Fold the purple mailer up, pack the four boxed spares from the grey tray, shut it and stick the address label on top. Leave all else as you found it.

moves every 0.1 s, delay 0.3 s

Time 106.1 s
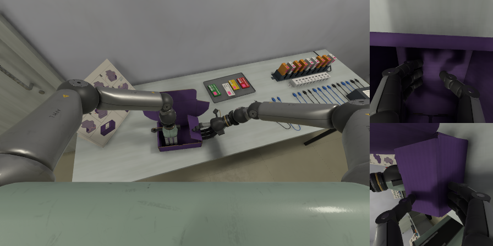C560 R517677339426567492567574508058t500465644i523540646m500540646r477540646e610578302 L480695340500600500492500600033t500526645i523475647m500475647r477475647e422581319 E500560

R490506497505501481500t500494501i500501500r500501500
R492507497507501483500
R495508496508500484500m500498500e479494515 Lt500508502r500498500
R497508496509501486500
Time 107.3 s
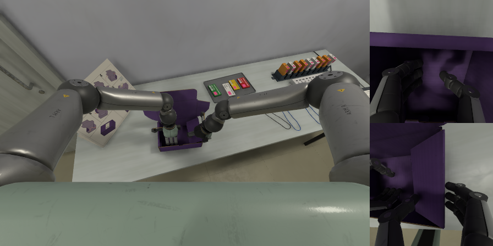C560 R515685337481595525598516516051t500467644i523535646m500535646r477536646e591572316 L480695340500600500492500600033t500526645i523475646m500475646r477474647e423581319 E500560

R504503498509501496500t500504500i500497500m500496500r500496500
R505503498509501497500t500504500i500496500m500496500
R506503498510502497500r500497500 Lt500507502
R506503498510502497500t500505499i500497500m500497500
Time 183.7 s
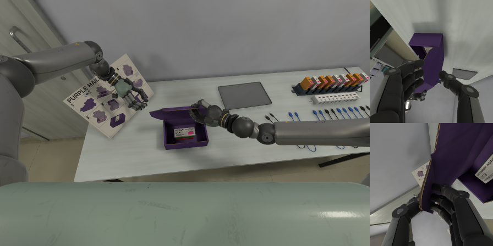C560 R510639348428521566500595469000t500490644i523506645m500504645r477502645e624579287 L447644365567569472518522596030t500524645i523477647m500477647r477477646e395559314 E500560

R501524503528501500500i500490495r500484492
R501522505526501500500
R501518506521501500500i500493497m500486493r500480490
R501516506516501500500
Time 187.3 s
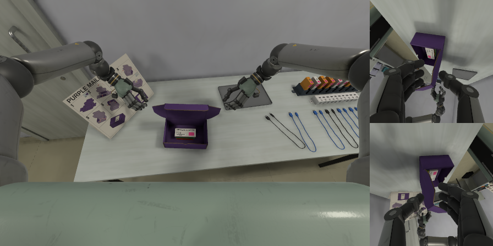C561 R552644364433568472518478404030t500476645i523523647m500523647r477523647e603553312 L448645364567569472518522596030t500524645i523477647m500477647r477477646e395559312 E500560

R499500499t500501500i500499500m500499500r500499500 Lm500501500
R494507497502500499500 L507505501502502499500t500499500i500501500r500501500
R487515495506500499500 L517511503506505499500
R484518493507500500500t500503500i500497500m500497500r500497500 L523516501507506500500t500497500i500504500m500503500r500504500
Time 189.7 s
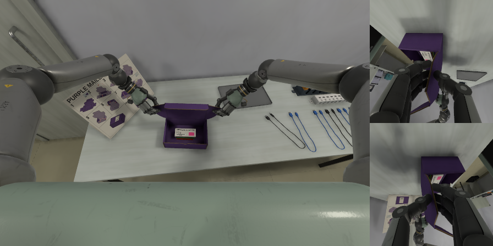C560 R540657361433571478517486402000t500494641i523508645m500508645r477508644e604561311 L462657363565571472526514596003t500514645i523493647m500494646r477493647e401567314 E500560

Lt500471481i500515491m500515491r500514492
R500499496500504500500 L500500495500495500500t500471482i500517491m500516492r500515492
R500500492500511501500 L500500491500489499500t500472483
R498501485500520502500 L500501485500481498500
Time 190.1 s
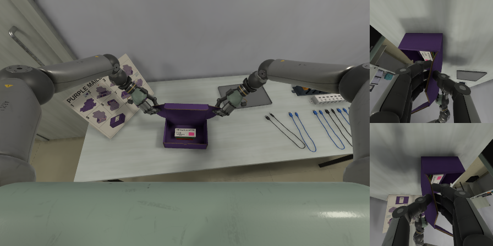C560 R540657361433571479517486402000t500494641i523508645m500508645r477508644e604561310 L462657363565571473525514596000t500509643i523494646m500495645r477495645e401567314 E500560

R497501480501528502500 L501501480500472498500t500473483
R493502477502534503500 L504502476501466497500e447521441
R489503476503537505500 L507503475502463495500e456516440
R485504477504539507500 L511504476503461493500i500515493r500517492
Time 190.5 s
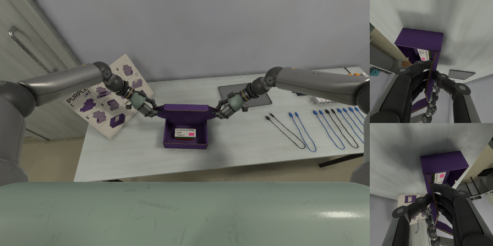C560 R539658356428570503484487402000t500494641i523507645m500508645r477509645e619565297 L462658357572569497492513599000t500509643i523495645m500495646r477494646e382573299 E500560

R482505478504540509500 L515505477504461492500
R480505481505538510500 L517506480504462490500
R479505485507537510500e492536487 L519506482505463489500
R478506487507535511500e481547495 L520507484506465489500
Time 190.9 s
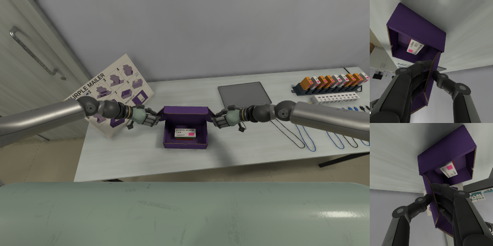C560 R535659349434563542439488422000t500494641i523508645m500508645r477508645e632573277 L466659350569563536446512583000t500509643i523495646m500495646r477495646e367580276 E500560

R479506488508533511500e469559497 L520507486507467489500
R482505491507529510500 L517506489506472490500t500473484i500517491m500517491
R484505492507524509500 L516506491506476491500
R489508491510515505500 L511510490509485493500
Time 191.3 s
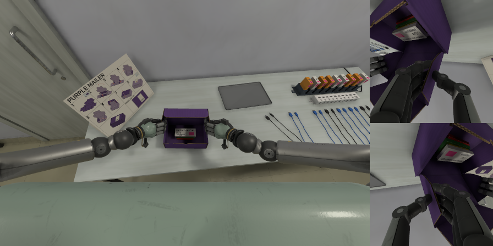C560 R527662344461547579408480466000t500494641i523509646m500508645r477507645e625592273 L473661345546547575411520542000t500509643i523494646m500494646r477495646e371596266 E500560

R494514488514507502500t500521488i500484492r500487494 L506515487513494497500
R496516488516502500500 L503517486516499499500
R497516489515500499500 L502518487515500500500
R497517491514499499500e479522482 L502518489514500500500
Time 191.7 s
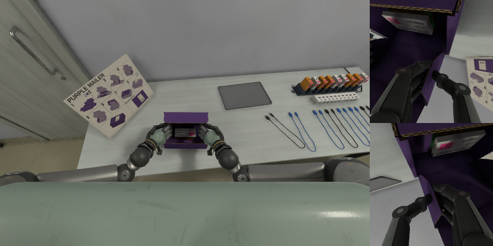C560 R525666341474531591405477481000t500494641i523509646m500508645r477508645e611611269 L476665342534531589407523528000t500509643i523494646m500494646r477494646e383612259 E500560

R497517492514499499500e478522478 L503519490514501500500t500476487i500515492m500516492r500516492
R497513493510499499500e483516484 L502514492510503501500t500489495i500507497m500507497r500507497
L500508495503505503500t500501500i500500499m500500501r500500501
L500504497i500499500m500499500r500499500
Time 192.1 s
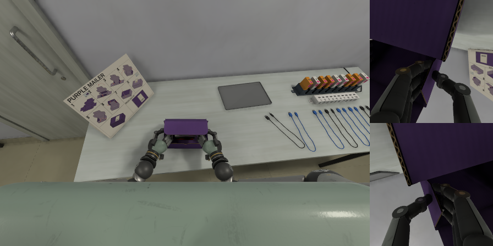C560 R524672338474512596404483476000t500494641i523509646m500508645r477507645e602620262 L475671339534511593407516532000t500509643i523494646m500494646r477494646e392620255 E500560

L501502497499502501500
Lt500500499i500499500m500499499r500499499
hold
Rt500520489i500482491m500484492 L501500499500501500500
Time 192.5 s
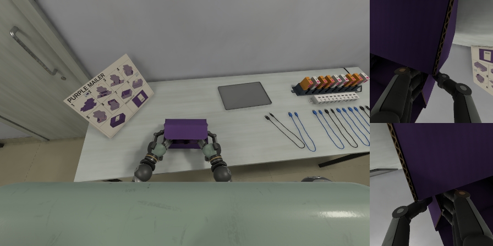C560 R525672338474510596404484476000t500494641i523509646m500508645r477507645e600622260 L475672338537511592408514536001t500511644i523493647m500493647r477493647e391620255 E500560

hold
L499500500500503502500t500502500i500497500m500497500r500497500
L497500500500505504500t500500499i500499500m500499500r500499500
L496499500500506505500t500504500i500495500m500495500r500495500
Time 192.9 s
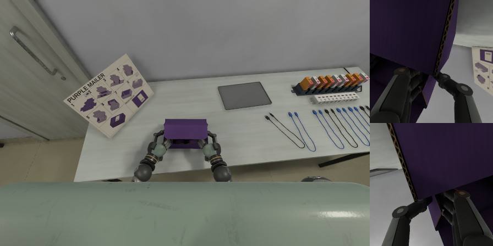C560 R524672338474510596404484476000t500494641i523509646m500508645r477507645e600622260 L475672338538511592408514536003t500512643i523492647m500492646r477492646e391620255 E500560

L496499499500506504500
L497498495500505503500t500508501i500493500m500493500r500493500
L497497490t500511501i500492500m500492500r500492500e493494502
L497495480t500509501
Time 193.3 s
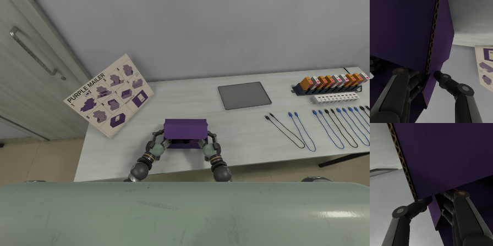C560 R524672338474510596404483476000t500494641i523509646m500508645r477507645e600622260 L474672338545514588411508545011t500516643i523488647m500488646r477488646e386616257 E500560

L495493470t500503501m500496501
L491494463t500499501
L487495464t500497500
L471493473498501502500
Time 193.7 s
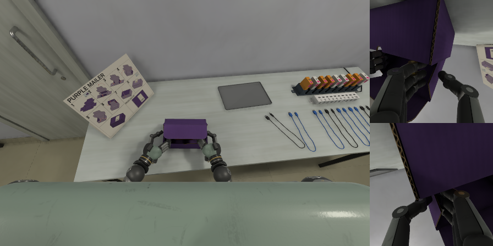C560 R524672338474510596404484476000t500494641i523508646m500508645r477508645e600622260 L472670328546515587411507546026t500524645i523481647m500481646r477481646e382613254 E500560

L451490486494503505500t500500501i500498500m500498500r500498501
L453486499486505510500t500502500i500497500m500497500r500497500
L471481507478507515500
L486478508475508518500t500501500i500499500m500499500
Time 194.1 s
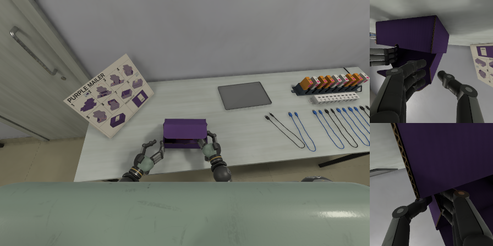C560 R524672338474510596404484476000t500494641i523508646m500508645r477508645e600622260 L459668318547521586412505547024t500522645i523480647m500480647r477480646e371603249 E500560

L493478507478508517500t500504500i500496500m500497500r500496500
Rt500519489i500483490 L498482506483508514500i500497500
L500484507485509513500t500503500
L501483508486510514500t500502500i500498500m500498500e499481520
